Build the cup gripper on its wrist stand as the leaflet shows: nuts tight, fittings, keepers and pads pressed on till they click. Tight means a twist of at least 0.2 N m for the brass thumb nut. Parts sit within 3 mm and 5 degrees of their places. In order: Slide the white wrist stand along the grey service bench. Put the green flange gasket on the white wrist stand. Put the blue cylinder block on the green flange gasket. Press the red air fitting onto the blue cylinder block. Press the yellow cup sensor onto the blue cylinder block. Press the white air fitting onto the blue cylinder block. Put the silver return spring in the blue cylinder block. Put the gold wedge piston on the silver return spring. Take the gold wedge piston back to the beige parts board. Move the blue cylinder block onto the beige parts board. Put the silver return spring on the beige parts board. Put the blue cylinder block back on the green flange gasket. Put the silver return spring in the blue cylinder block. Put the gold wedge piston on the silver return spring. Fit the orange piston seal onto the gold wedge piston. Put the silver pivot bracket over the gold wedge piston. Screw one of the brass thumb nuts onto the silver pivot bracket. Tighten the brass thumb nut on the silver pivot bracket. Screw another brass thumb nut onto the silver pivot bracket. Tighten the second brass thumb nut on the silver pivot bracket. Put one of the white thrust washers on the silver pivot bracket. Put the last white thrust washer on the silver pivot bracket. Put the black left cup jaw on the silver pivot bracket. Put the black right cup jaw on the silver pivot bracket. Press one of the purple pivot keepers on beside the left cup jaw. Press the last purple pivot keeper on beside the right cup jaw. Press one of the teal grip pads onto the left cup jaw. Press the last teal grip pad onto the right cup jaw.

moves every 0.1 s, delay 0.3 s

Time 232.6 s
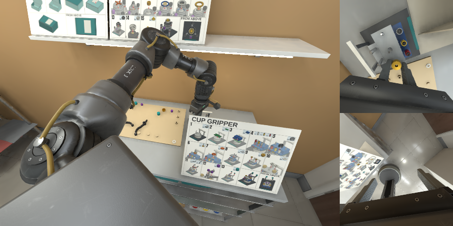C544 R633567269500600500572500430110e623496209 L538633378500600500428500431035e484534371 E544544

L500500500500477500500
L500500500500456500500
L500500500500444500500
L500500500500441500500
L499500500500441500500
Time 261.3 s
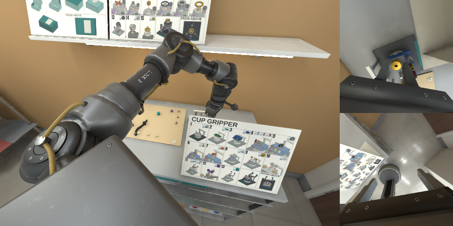C544 R633567269500600500572500430110e623496209 L558632375500600500431500428034e503536363 E544544

L500500500500442500500
L500500500500441500500
L500500500500442500500
L500500500500441500500e500507501
L500500500500441500500e500500500
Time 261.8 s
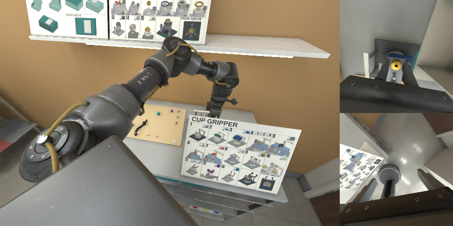C544 R633567269500600500572500430110e623496209 L558632375500600500495500400034e501541364 E544544

L500500499500441500500e501497499
L500500499500441500500e501497499
L500499500500442500500
L499499500500441500500e500500500
L499500500500441500500e501497499
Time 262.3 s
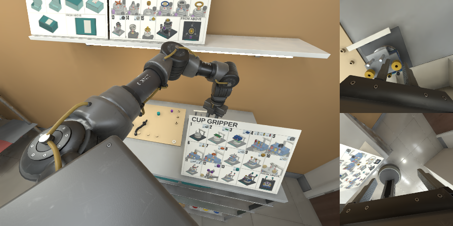C544 R633567269500600500572500430110e623496209 L558632374500600500583500445034e501542364 E544544

L500500500500441500500
L500499500500441500500e500499500
L499500500500442500500e502499499
L500500500500442500500e502499499
L500500500500441500500e500500500
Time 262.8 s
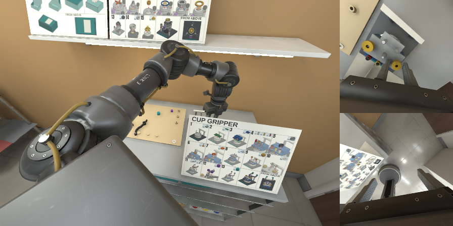C544 R633567269500600500572500430110e623496209 L558632375500600500590500544034e501542365 E544544

L500500500500441500500
L500500500499441500500e500501500
L500500500499441500500e500500500
L500499500500442500500e501497499
L500500499500454500500
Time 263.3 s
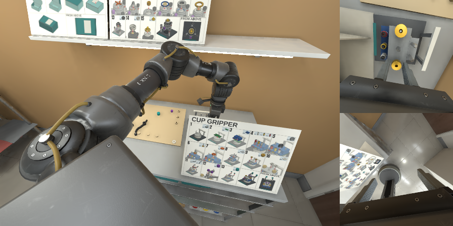C544 R633567269500600500572500430110e623496209 L558632375500600500518500598034e501543365 E544544

L500500499500476500500
hold
L499500500
L499500500500500500466
hold
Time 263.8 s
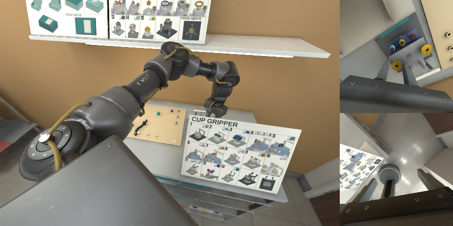C544 R633567269500600500572500430110e623496209 L558632375500600500439500579034e501543365 E544544

hold
hold
hold
hold
L500500500500513500500
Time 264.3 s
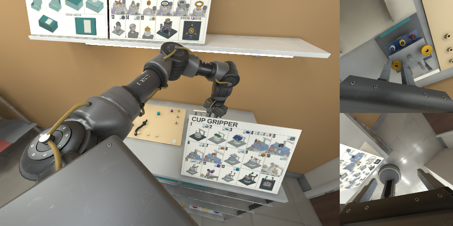C544 R633567269500600500572500430110e623496208 L558632375500600500439500579025e501543365 E544544

L500500500500535500500
L500500500500551500500e503489497
L500500500500557500500
L500500499500559500500
L500500499500559500500e504485495
L500500499500559500500e503492497
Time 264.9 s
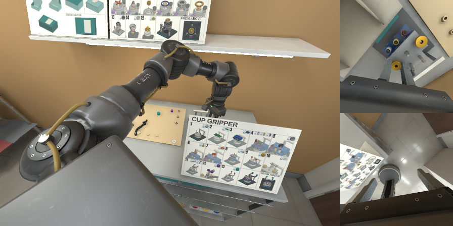C544 R633567269500600500572500430110e623496209 L558632375500600500475500597025e501541364 E544544

L500500499500559500500
L500500499500559500500e500500500
L500500499500559500500e501502500
L500500499500559500500
L500500499500558500500e500500500
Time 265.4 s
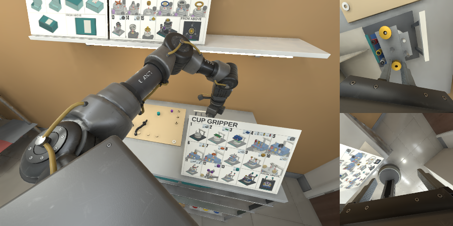C544 R633567269500600500572500430110e623496208 L558632375500600500571500571025e503536362 E544544

L500500499500558500500e499502501
L500500499500559500500e499502501
L500500499500560500500e500501500
L499500499500559500500e499502501
L499500499500559500500
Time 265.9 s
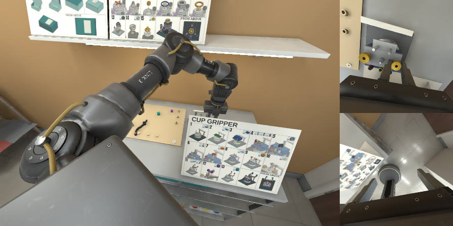C544 R633567269500600500572500430110e623496208 L558632375500600500597500475025e503536362 E544544

L499500499500559500500e500499500
L499500499500558500500e500504501
L499500499500558500500
L499500499500559500500e502499499
L499500499500559500500e501501500
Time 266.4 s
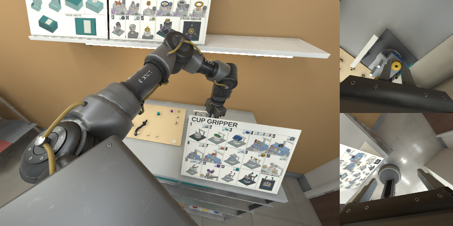C544 R633567269500600500572500430110e623496209 L558632375500600500517500401025e502536363 E544544

L499500500500546500500
L499500500500524500500
hold
hold
hold
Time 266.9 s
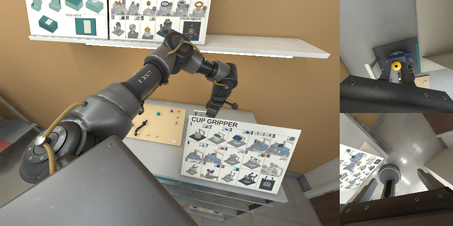C544 R633567269500600500572500430110e623496208 L558632375500600500435500424025e503536362 E544544

L499500500500500500514
L499500500500500500509
hold
hold
hold
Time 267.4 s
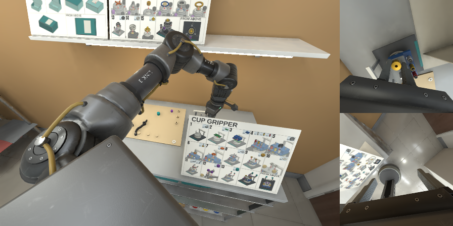C544 R633567269500600500572500430110e623496209 L558633375500600500430500428034e503535362 E544544

hold
L500500500500487500500
L500500500500465500500
L500500500500448500500
L500500500500442500500
L500500500500441500500
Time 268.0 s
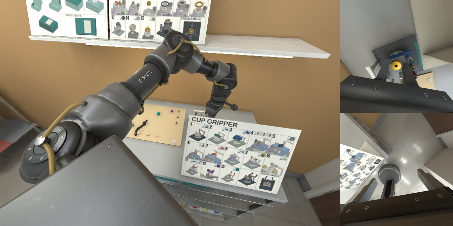C544 R633567269500600500572500430110e623496209 L558633375500600500440500420034e502537363 E544544

L500500499500442500500
L500500499500441500500e500508501
L500500500500441500500e500501500
L500500500500442500500
L500500500500441500500e502500499
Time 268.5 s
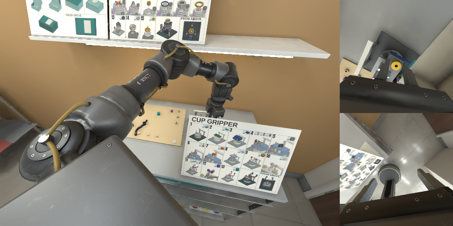C544 R633567269500600500572500430110e623496208 L558633374500600500526500403034e501542364 E544544

L500500500500441500500e501498499
L500499500500441500500e501497499
L499500499500441500500e500500500
L499499500500441500500e500499500
L500500500500441500500e500500500
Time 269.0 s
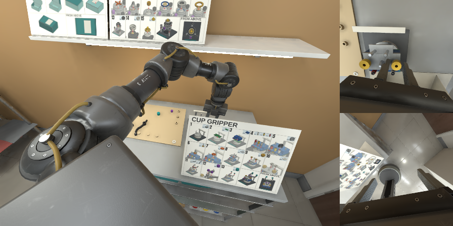C544 R633567269500600500572500430110e623496208 L558633375500600500596500473034e501543364 E544544

L500500500500441500500e502501499
L500500500500441500500e500500500
L500500500500441500500e500500500
L500500500500442500500e500500500
L500500500500441500500e500501500
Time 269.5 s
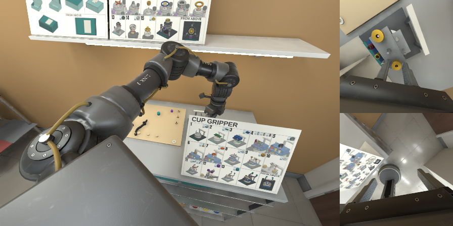C544 R633567269500600500572500430110e623496209 L558632375500600500572500569034e501542364 E544544

L500500500500441500500e500501500
L500500500500441500500e500500500
L500499499500454500500
L500500499500476500500
hold
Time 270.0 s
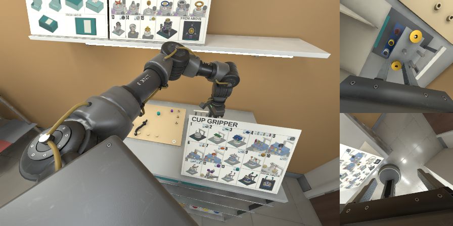C544 R633567269500600500572500430110e623496209 L558632375500600500467500594034e501543364 E544544

hold
L499499500500500500466
hold
hold
L500500500
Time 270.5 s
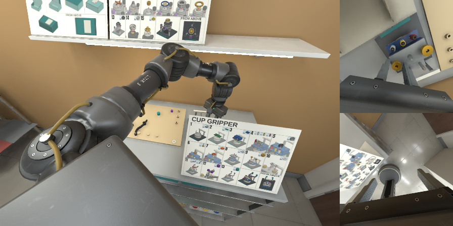C544 R633567269500600500572500430110e623496209 L558633374500600500439500579034e501544364 E544544

L500500500500513500500e501495499
L500500500500535500500
L500500500500552500500
L500500500500558500500e503486496
L501500500500558500500
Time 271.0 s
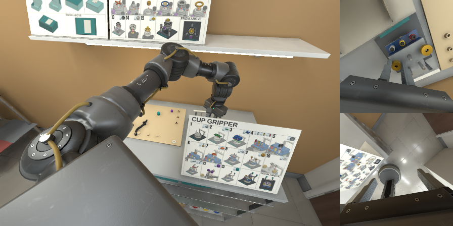C544 R633567269500600500572500430110e623496209 L558633375500600500449500586024e502542364 E544544

L500500499500559500500
L500500499500559500500e502494498
L500500499500559500500e502498499
L500500499500559500500e501501500
L500499499500559500500e501502500
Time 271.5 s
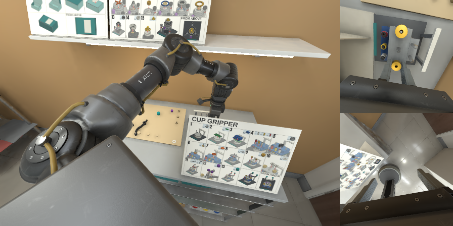C544 R633567269500600500572500430110e623496208 L558632375500600500546500589024e503536363 E544544

L500499499500558500500e500500500
L500499499500559500500e500500500
L500499499500559500500e500500500
L500499499500559500500e501502500
L499499499500559500500e501501500
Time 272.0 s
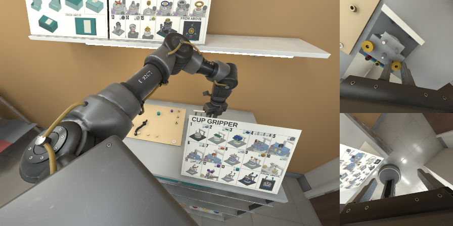C544 R633567269500600500572500430110e623496208 L558633375500600500600500506024e503536362 E544544

L499499499500559500500e502499499
L499499499500559500500e502499499
L499499499500559500500e502499499
L499499499500558500500e500499500
L499499499500559500500e500500500
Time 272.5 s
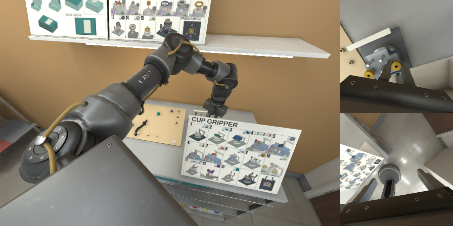C544 R633567269500600500572500430110e623496208 L558633375500600500555500417024e503536362 E544544

L499499499500559500500e500500500
L499499499500559500500e500500500
L499499500500547500500
L499499500500525500500
hold
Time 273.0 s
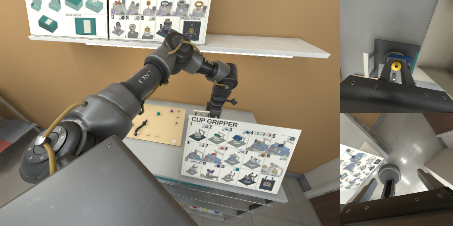C544 R633567269500600500572500430110e623496208 L558633374500600500466500406024e503536362 E544544

hold
hold
L499499500500500500515
L499499500500500500510
hold
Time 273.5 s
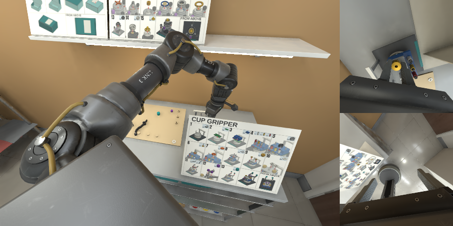C544 R633567269500600500572500430110e623496208 L558633374500600500430500428024e503535362 E544544

hold
hold
hold
L500500500500487500500
L500500500500465500500
L500500500500449500500
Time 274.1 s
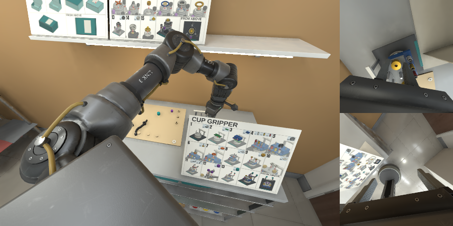C544 R633567269500600500572500430110e623496209 L558632375500600500430500428034e503535362 E544544

L500500500500443500500
L500500500500441500500
L500500500500441501500
L500500500500442501500e500507501
L500500500500441500500e499504501
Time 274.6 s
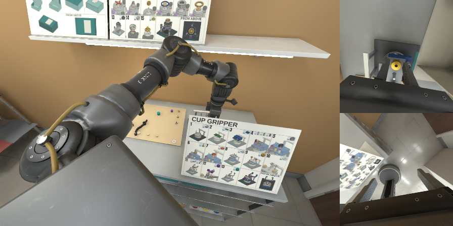C544 R633567269500600500572500430110e623496209 L558632375500600500484500401034e502539364 E544544

L500500499500441500500e500500500
L499500499500441500500e500500500
L500499500500442500500e500499500
L500500500500442500500e500500500
L500500500500441500500e500501500
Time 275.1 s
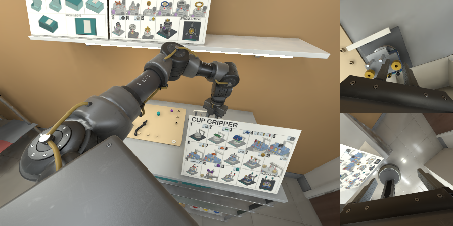C544 R633567269500600500572500430110e623496209 L558633375500600500584500445034e501543364 E544544

L500500499500441500500e501498499
L500500500500441500500e502500499
L500499500500442500500e500500500
L499500500500442500500e500499500
L499500500500442500500
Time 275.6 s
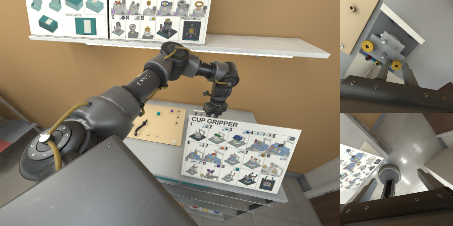C544 R633567269500600500572500430110e623496208 L558632375500600500594500535034e501542364 E544544

L500499500500441500500e502501499
L500500500500441500500e501497499
L500500500500442500500e501497499
L500500499500442500500e500500500
L499500500500454500500
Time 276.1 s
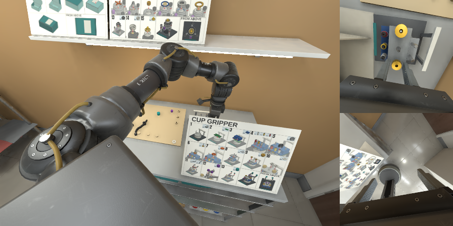C544 R633567269500600500572500430110e623496208 L558632375500600500508500600034e501542364 E544544

L499500500500476500500e500499500
hold
L500499500500499500500
L500499500500500500466
hold
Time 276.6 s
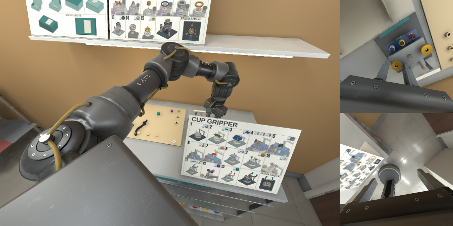C544 R633567269500600500572500430110e623496209 L558633375500600500440500580034e501543365 E544544

hold
hold
hold
hold
L500500500500512500500
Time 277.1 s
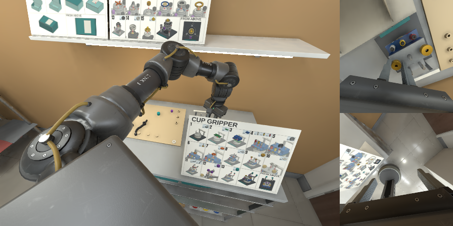C544 R633567269500600500572500430110e623496209 L558633375500600500439500579025e501542364 E544544

L500500500499534500500
L500500500499552500500
L500500500500558500500e503486496
L500500499500559500500
L500500499500558500500
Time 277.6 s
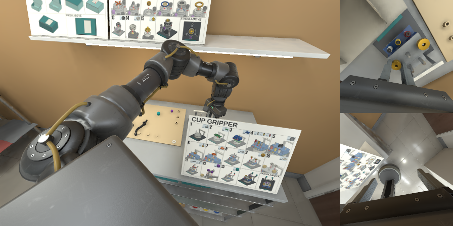C544 R633567269500600500572500430110e623496209 L558633375500600500476500597024e502541364 E544544

L500500499500558500500e502495498
L500500499500559500500e500500500
L500500499500559500500e499503501
L500500499500560500500
L500500499500559500500e500500500
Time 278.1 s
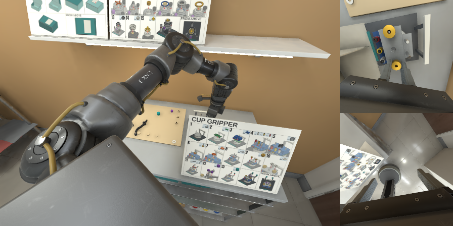C544 R633567269500600500572500430110e623496208 L558633375500600500563500578024e503536362 E544544

L500500499500559500500e499503501
L500500499500559500500
L500500499500559500500e500500500
L500500499500559500500
L499500499500559500500e499501501
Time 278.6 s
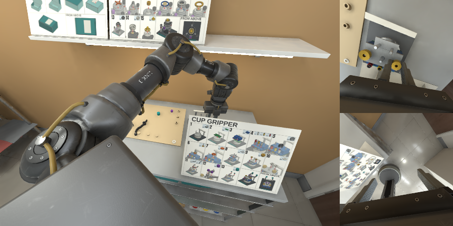C544 R633567269500600500572500430110e623496208 L558632375500600500597500475024e503536362 E544544

L499500499500559500500e499502501
L499500499499559500500e499502501
L499500499500558500500e500500500
L499500499500559500500e501501500
L499500499500559500500e501501500
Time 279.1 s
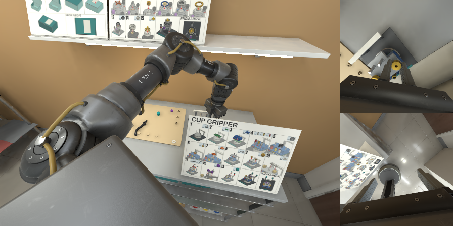C544 R633567269500600500572500430110e623496208 L558632375500600500537500407024e503536362 E544544

L499500499500559500500e500500500
L499500499500547500500e500500500
L499499500500524500500
L499499500500507500500
hold
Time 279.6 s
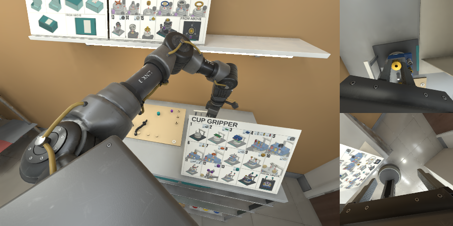C544 R633567269500600500572500430110e623496208 L558632375500600500435500424024e503536362 E544544

hold
L499499500500500500514
L499499500500500500510
hold
L500500499
L501500500500496500500
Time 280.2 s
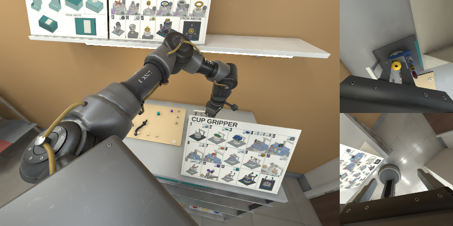C544 R633567269500600500572500430110e623496208 L558633375500600500430500429029e503536362 E544544

L501500500500477500500
L500500500500455500500
L499500500500444500500
L499500500500442500500
L499500500500442500500
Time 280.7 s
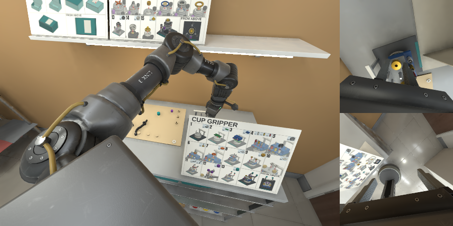C544 R633567269500600500572500430110e623496209 L558632375500600500447500415034e502538363 E544544

L500500500500441500500e498508502
L500500500500441500500
L500500500500442500500e502500499
L500500500500442500500
L500499500500441500500e500498500
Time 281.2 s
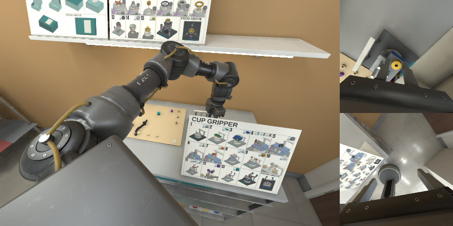C544 R633567269500600500572500430110e623496208 L558632375500600500545500411034e501543365 E544544

L500500499500441500500e501497499
L500500500500441500500
L500500499500441500500e500501500
L500500500500441500500e500499500
L500500500500441500500e501497499
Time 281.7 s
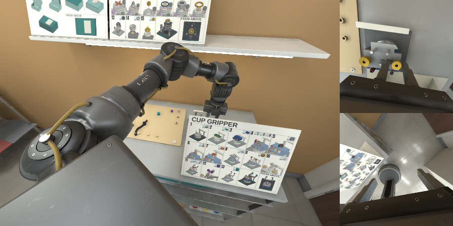C544 R633567269500600500572500430110e623496209 L558632375500600500600500494034e501543365 E544544

L500500500500441500500e501498499
L500499500500441500500e500500500
L500499500500441500500e500499500
L499500500500441500500e500500500
L500500500500442500500e500500500
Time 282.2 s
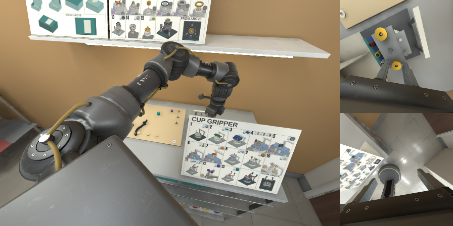C544 R633567269500600500572500430110e623496209 L558632375500600500565500576034e501542364 E544544

L500500500500441500500e500500500
L500500500500445500500e500500500
L500500499500464500500
hold
hold
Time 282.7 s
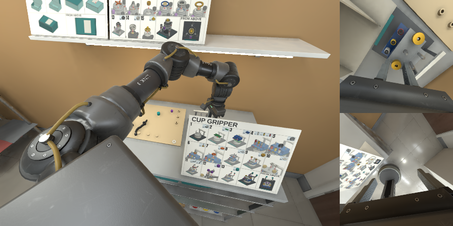C544 R633567269500600500572500430110e623496209 L558633375500600500458500591034e501543364 E544544

L499500500500500500466
hold
hold
hold
L500500500500504500500
